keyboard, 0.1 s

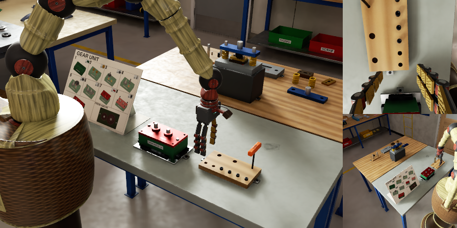R 135 878 1291, -1 100 0, -59 0 -81, 75. Base. Camera 981, 0 50 87, 100 0 0

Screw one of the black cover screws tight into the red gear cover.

> d14 f10 s10 x37
